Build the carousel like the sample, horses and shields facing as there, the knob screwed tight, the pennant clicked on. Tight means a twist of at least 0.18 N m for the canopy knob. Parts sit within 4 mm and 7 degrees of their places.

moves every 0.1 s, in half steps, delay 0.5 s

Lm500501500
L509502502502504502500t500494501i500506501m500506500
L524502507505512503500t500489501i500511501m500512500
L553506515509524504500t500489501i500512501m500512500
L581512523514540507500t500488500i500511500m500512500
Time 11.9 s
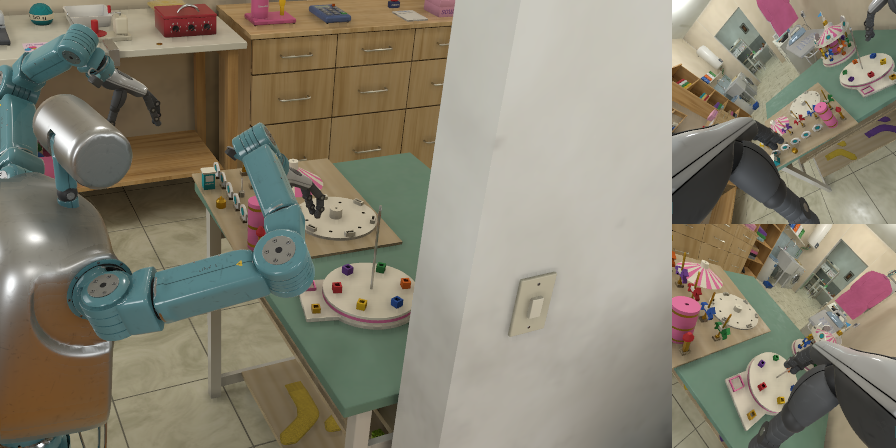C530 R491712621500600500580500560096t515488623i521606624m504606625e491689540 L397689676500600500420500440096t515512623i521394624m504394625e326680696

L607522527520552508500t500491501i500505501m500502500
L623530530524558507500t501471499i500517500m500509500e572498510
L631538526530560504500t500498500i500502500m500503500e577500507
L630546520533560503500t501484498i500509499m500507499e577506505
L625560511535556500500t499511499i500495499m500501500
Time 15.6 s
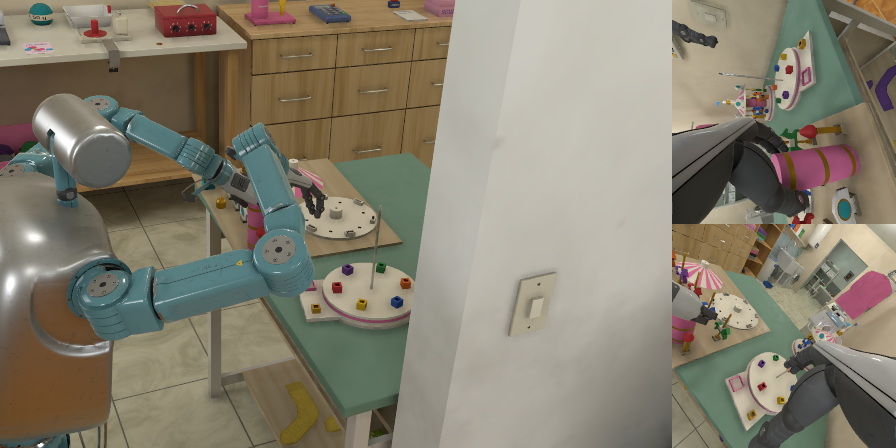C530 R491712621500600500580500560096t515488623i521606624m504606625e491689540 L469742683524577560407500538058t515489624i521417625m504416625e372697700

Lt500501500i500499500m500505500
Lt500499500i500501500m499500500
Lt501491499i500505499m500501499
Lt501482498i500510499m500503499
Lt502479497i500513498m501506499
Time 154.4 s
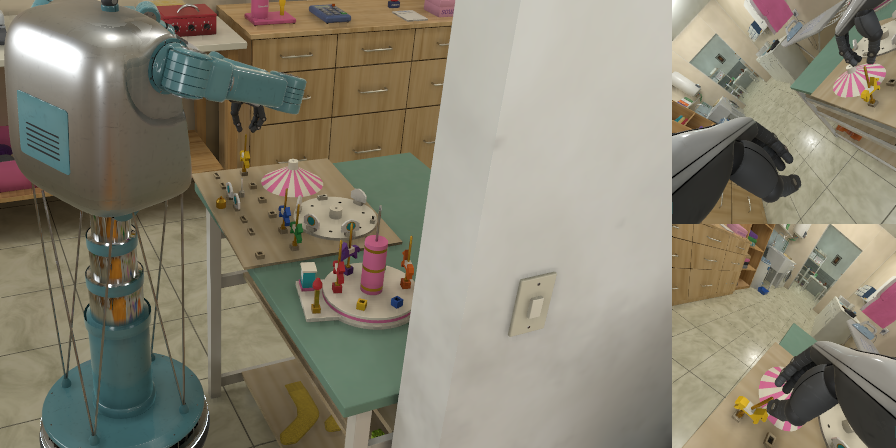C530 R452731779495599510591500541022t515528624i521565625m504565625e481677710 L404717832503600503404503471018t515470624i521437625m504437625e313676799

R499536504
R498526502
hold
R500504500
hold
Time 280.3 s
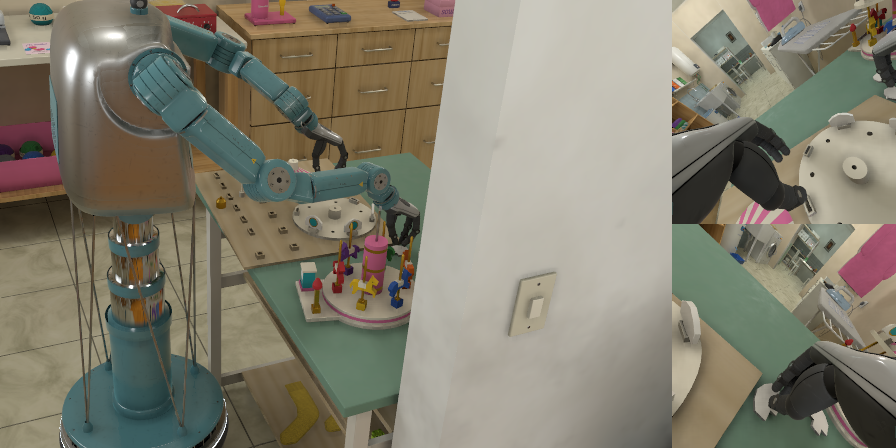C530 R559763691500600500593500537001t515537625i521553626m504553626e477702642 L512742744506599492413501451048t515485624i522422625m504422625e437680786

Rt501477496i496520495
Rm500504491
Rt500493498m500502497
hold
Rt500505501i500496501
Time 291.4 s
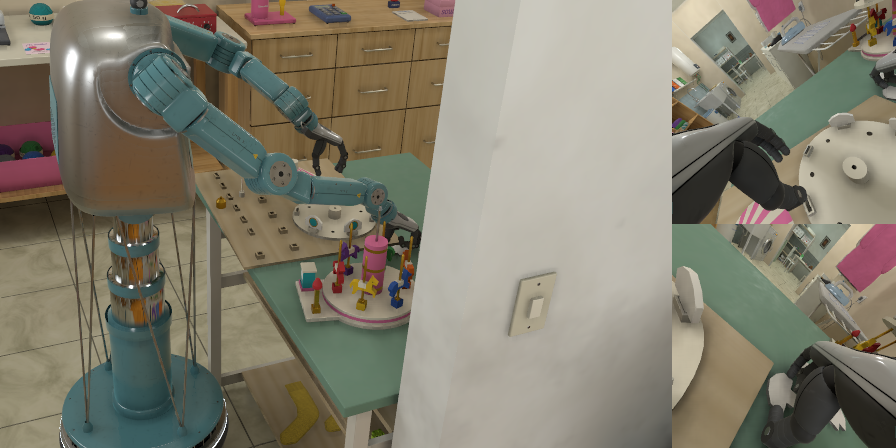C530 R560773691502600500594498534028t516517607i516576608m506544568e478700647 L512742744506599492413501451048t515485624i522422625m504422625e437680786

R500492500
R500490500t500505499m500501498
R500484500
R500482500
R500480500m500501498
R500480500
R500480500
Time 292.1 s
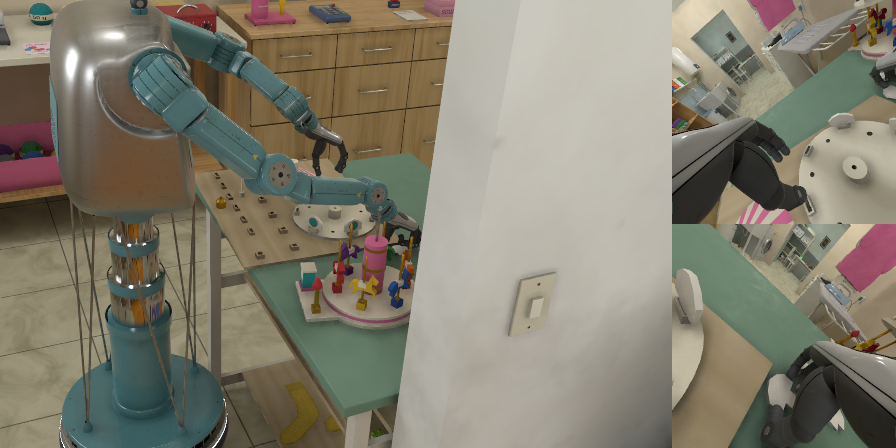C530 R560772691502600500594498534028t516517607i516576608m506543567e477701647 L512742744506599492413501451048t515485624i522422625m504422625e436680786

R500482500
R500488500
hold
hold
hold
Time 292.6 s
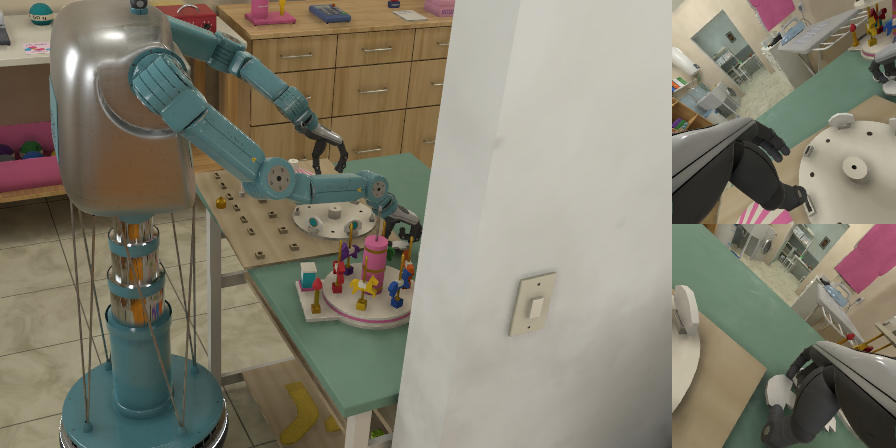C530 R560767691502600500594498534029t516517607i516576608m506545564e477702644 L512742744506599492413501451048t515485624i522422625m504422625e437680786

R500488500
R500476500
R500470500
R500472500
R500482500
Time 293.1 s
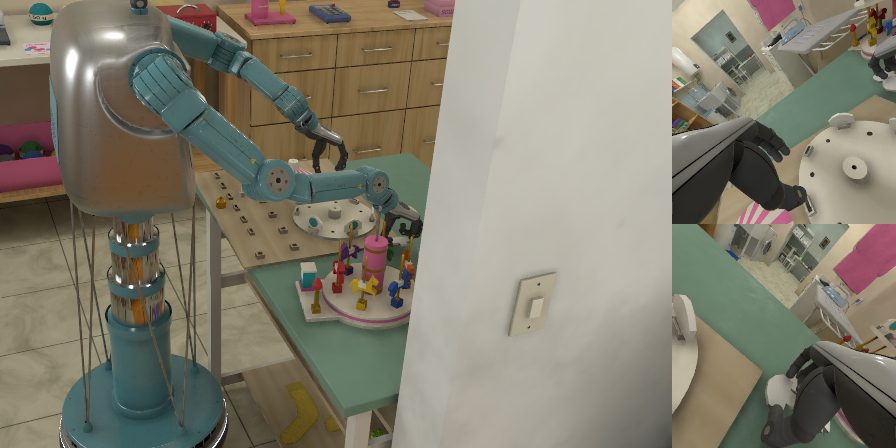C530 R560765690502600500594498534029t516517607i516576608m506545563e477702643 L512742744506599492413501451048t515485624i522422625m504422625e437680786

hold
hold
hold
hold
R500500502
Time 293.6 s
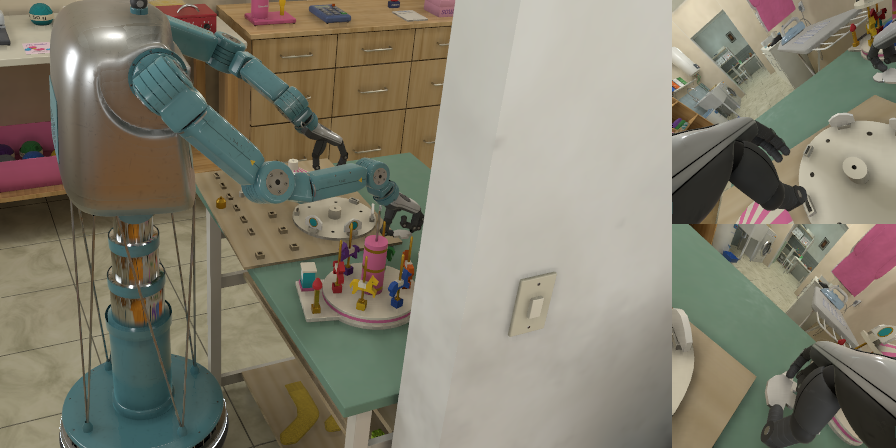C530 R560759690502600500594498534029t516517607i516576608m506545563e477702641 L512742744506599492413501451048t515485624i522422625m504422625e437680786

hold
R500500502
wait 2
Re506494492
Re516486480
R502500500e523478472
Re525474474
Re523472476
Re524470478
Re524468480
Re523468485
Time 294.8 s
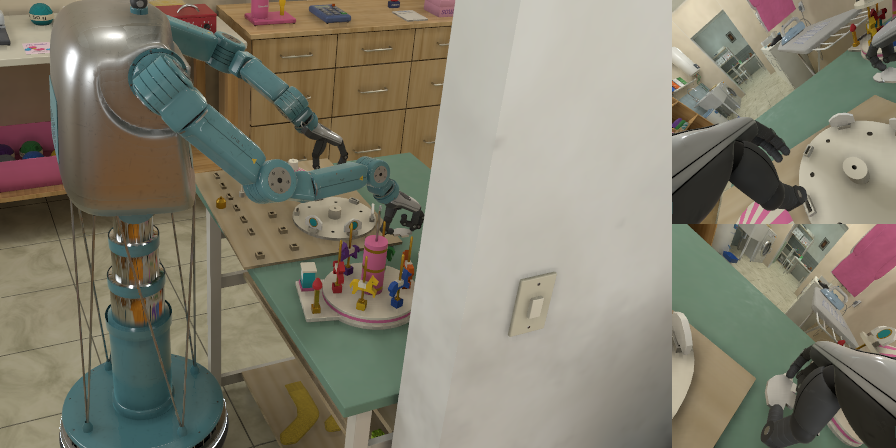C530 R560759691502600500594498534029t516517607i516576608m506545563e480700638 L512742744506599492413501451048t515485624i522422625m504422625e437680786

Re522466489
Re521464491
Re521464493
Re520464498
Re518464500
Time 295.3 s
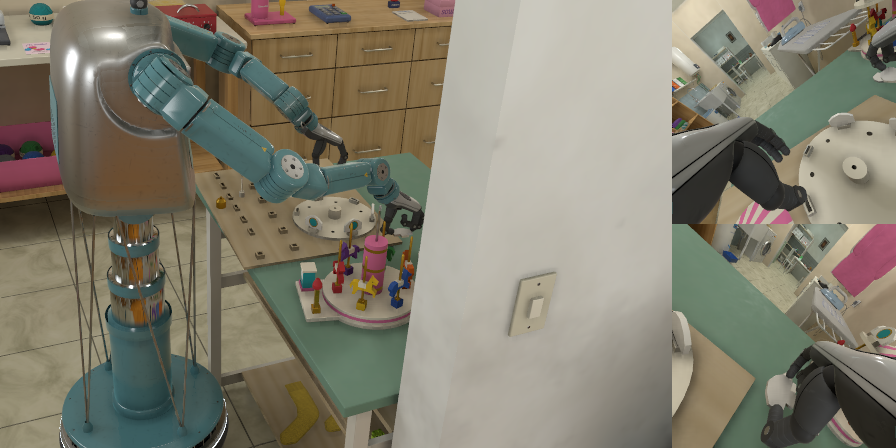C530 R560759691502600500594498534029t516517607i516576608m506545563e485694634 L512742744506599492413501451048t515485624i522422625m504422625e437680786

Re517462504
Re516462507
Re514462509
Re515464513
Re514464515
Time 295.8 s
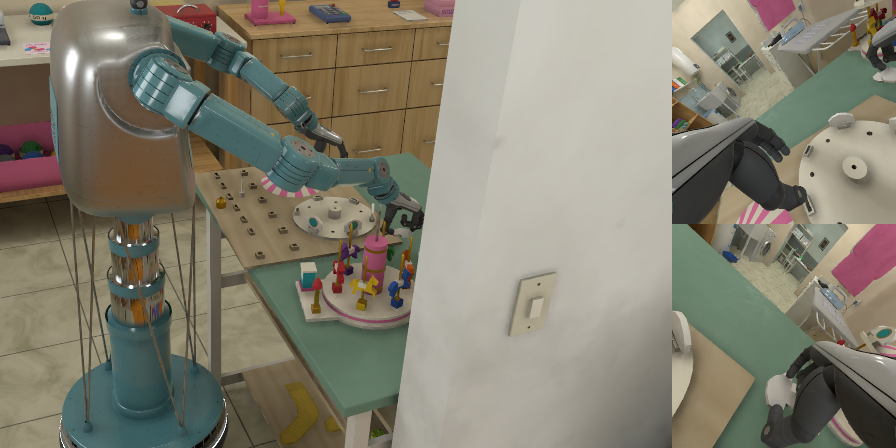C530 R560759691502600500594498534029t516517607i516576608m506545563e490685632 L512742744506599492413501451048t515485624i522422625m504422625e437680786

Re510468516
Rt501505499
hold
hold
hold
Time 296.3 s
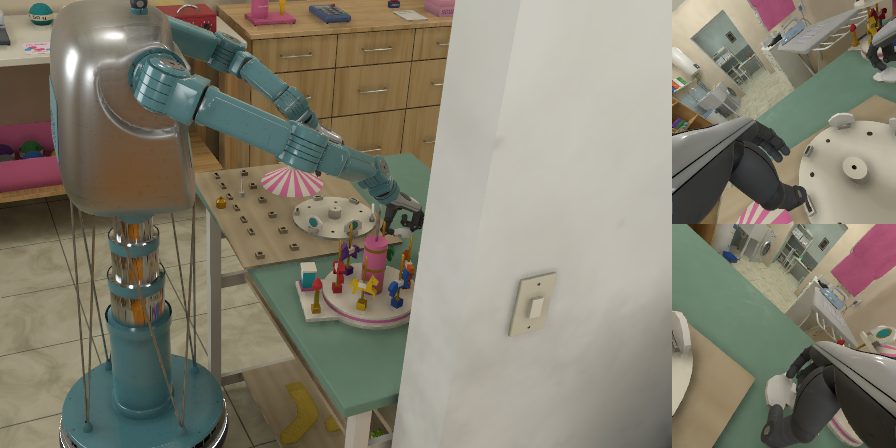C530 R560759691502600500594498534029t516517607i516576608m506545563e495674635 L512742743506599492413501451048t515485624i522422625m504422625e437680786

R500486498509500502500 L495492507
R499466496518500506500 L487480517
R501436494533500509500e510462442 L475460536
R499412496546498514500e503452423 L466442551
R495394497555498518500e497460415 L457428565
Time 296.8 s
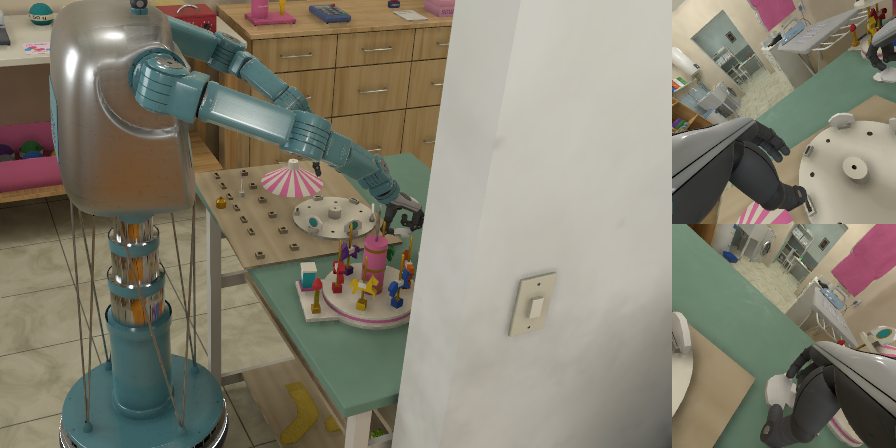C530 R560759691502600500594498534029t517517607i516576608m506545563e496672636 L512742744506599492413501451048t515485624i522422625m504422625e437680786

R492386502562498519500e484488411 L452422570
R489384507566498518500 L452424568
R484384510568498520500 L458432561
R476384520570498521500 L469450544
R465386528573496523500 L482468529
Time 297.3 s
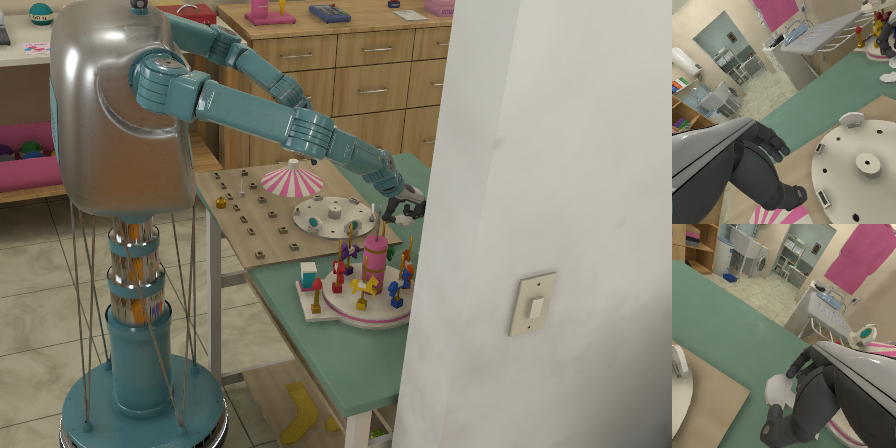C530 R560747691495598521594497534029t517517607i516576608m506545563e497665625 L508735750506599492413501451048t515485624i522422625m504422625e432676794

R452394543575496524500 L493484514
R440404554575496524500
R423428568571496523500
R407454578564496522500e446614533
R397492579551498519500e434620544
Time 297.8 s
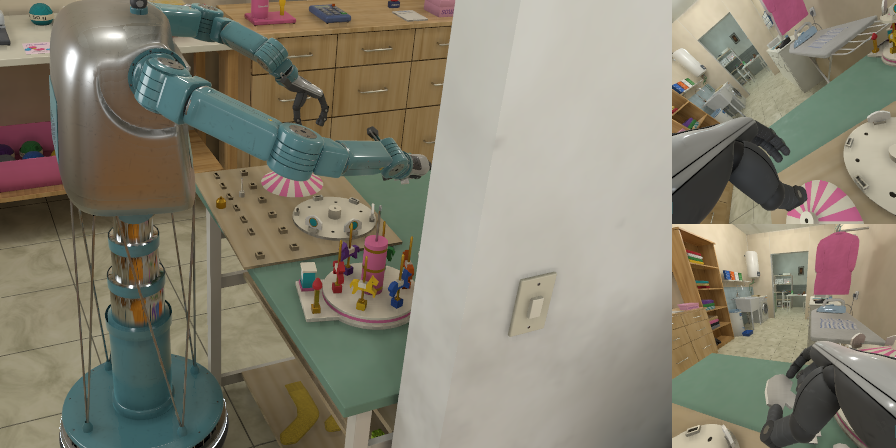C530 R555716695480569570595494532029t517517607i516576608m506545563e491669606 L497717766506599492413501451048t515485624i522422625m504422625e419666809

R391524574538498516500
R392554567523496511500
R397574562512496508500
R402584555505496505500
R405590550500496502500
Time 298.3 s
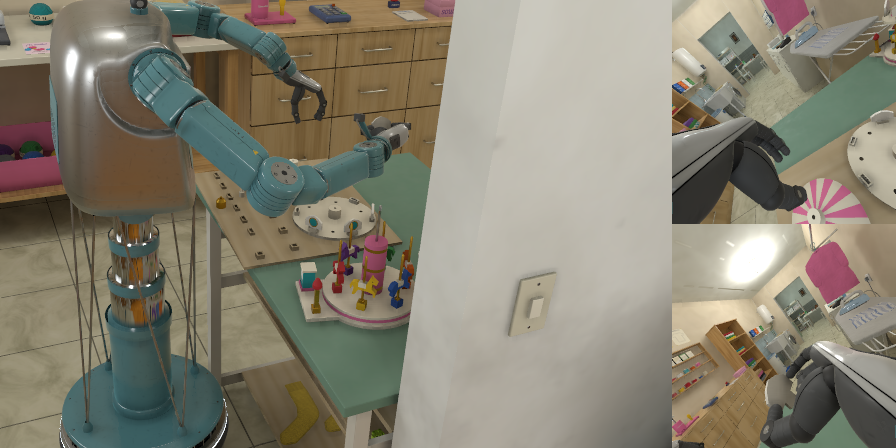C530 R538693711469511595595493531029t517517607i516576608m506545563e481689605 L496715768506599492413501451048t515485624i522422625m504422625e418665810

R410596547498496502500
R417602543497496503500
R438604534e430530555
R458600522e448518553
R480578511e468510542
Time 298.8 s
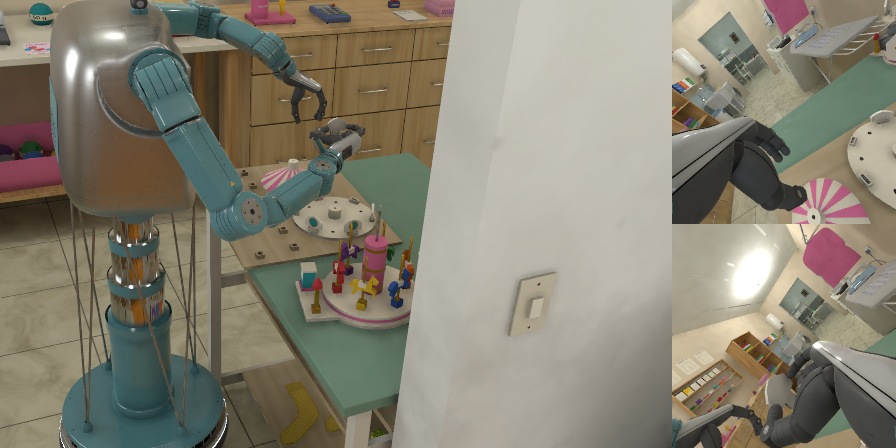C530 R512705728467490594594496533029t517517607i516576608m506545563e462712617 L496715768506599492413501451048t515485624i522422625m504422625e418665810

R493552504e484504528
R498526500e495502513
Re501500504
hold
hold
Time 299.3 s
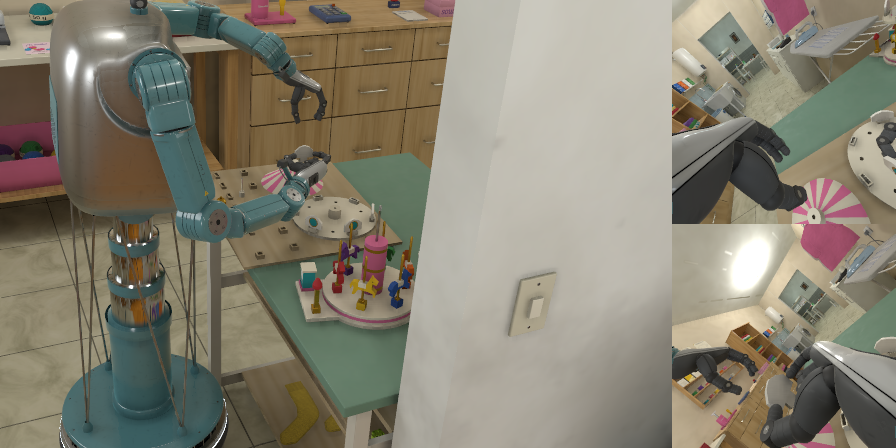C530 R493731737465491593594498535029t517517607i516576608m506545563e442722631 L496715768506599492413501451048t515485624i522422625m504422625e418665810

hold
L499502496500508500500t500495500i500505500m500504500
L497502488500518500500t500489500i500511500m500510500
L497504476502536502500t500488500i500512500m500511500e495490505
L496506466502552502500t500496500i500505500m500504501
L497508458502568502500t501491498i499506498m500502499
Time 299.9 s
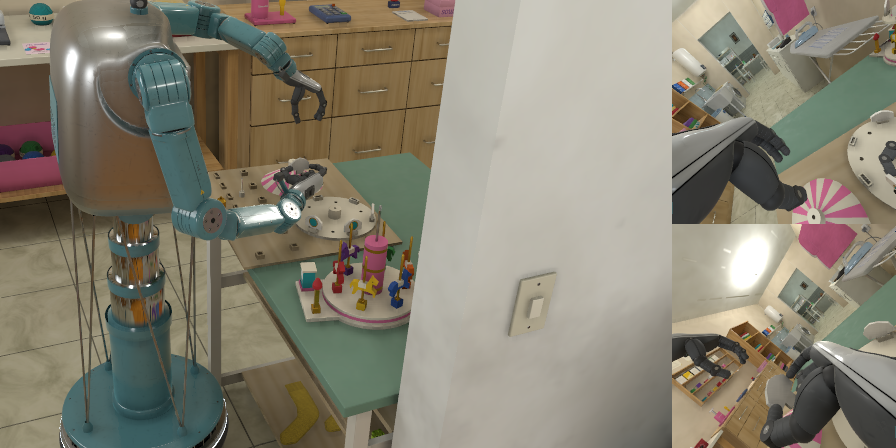C530 R492738738465491593594498535029t517517607i516576608m506545563e440723635 L496715768506599492413501451048t515485624i522422625m504422625e418665810

L495510452502578502500t500499500i500503500m500502500
L495508450504584499500t500497500i500503500m500505500
L494508448504584499500t500495499i500503500m500502500e515484495
L494510446503584497500t502479494i499513496m500507498
L494510446503584497500t500498500i500502500m500501500
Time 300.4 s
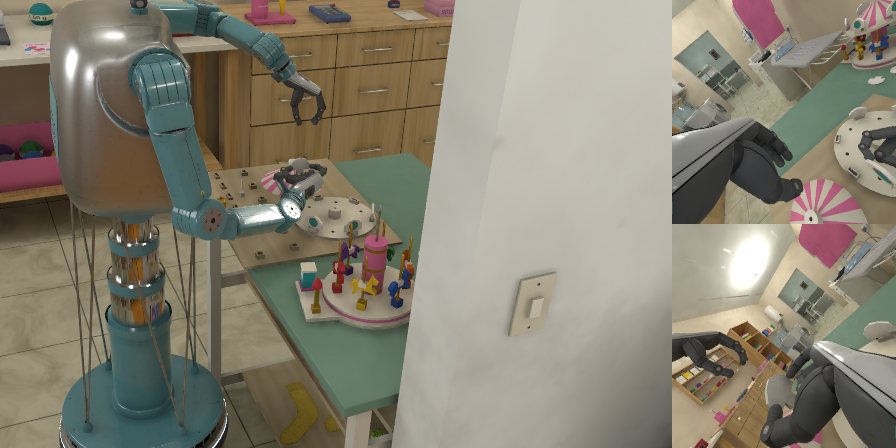C530 R492738738465491593594498535029t517517607i516576608m506545563e440723635 L495716763503600492404501472028t515475625i522433626m504432625e417664811

L494510448503586497500t500491497i500507498m500505499
L494510448503584497500t498511503i500492502m500498501
L493514452502576498500t499508502
L493518461502562498500i500493502
L497524476500538498500
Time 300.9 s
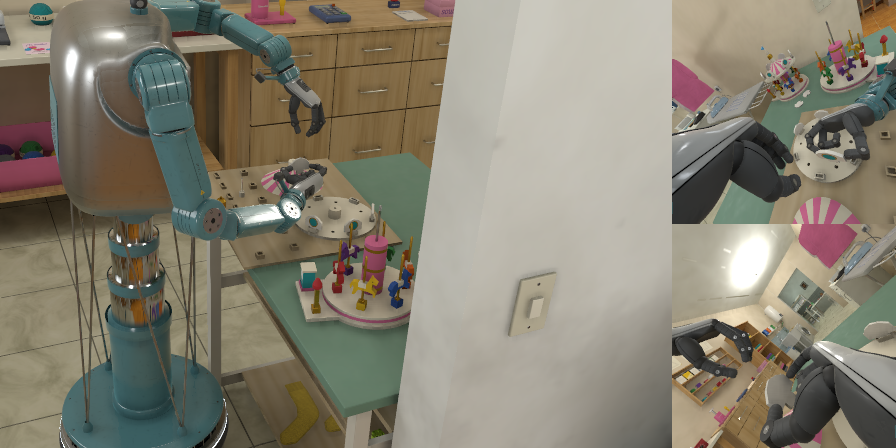C530 R492738738465491593594498535029t517517607i516576608m506545563e440723635 L494719750498600495410501543014t516466623i521439624m504435625e419661811

L498526492
L500518500500504500500
hold
hold
L500500500
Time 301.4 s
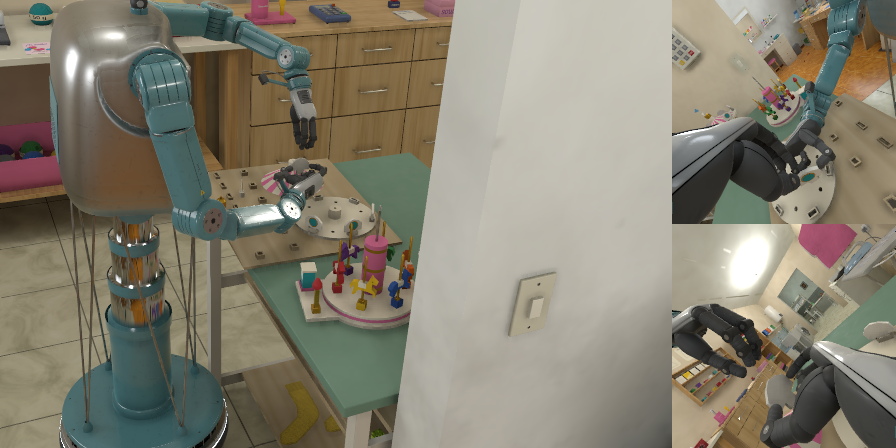C530 R492738738465491593594498535029t517517607i516576608m506545563e440723635 L492722737499600499460501592019t515470624i521436625m504436625e429666802

hold
hold
L500508502500498500500
L502518502498496500500
L500530502
